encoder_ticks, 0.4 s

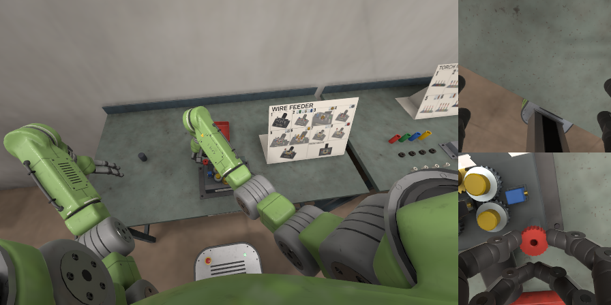R joints -28 16 30 60 130 135 78, 516 38 128, -1 0 -100, 18 98 0, 18, tips 18 -17 145, 18 17 145, -18 4 146, -18 -5 146. L joints 34 -20 83 50 119 149 -156, 418 423 219, 0 0 -100, 49 -87 0, 126, tips 18 74 147, 18 -74 147, -18 -74 147, -18 74 147. Torso joints 847. Base. Head -8 58. Camera 100 -8 830, 52 -8 -85, -14 -99 0
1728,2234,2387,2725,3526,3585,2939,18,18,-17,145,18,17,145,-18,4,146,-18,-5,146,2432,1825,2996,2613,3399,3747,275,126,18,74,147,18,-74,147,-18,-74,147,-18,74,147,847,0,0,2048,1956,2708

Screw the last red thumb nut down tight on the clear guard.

1736,2238,2351,2769,3517,3600,3211,3,18,16,125,18,-29,113,-18,-41,105,-18,39,106,2431,1829,2994,2610,3399,3747,276,126,18,74,147,18,-74,147,-18,-74,147,-18,74,147,847,0,0,2048,1955,2706
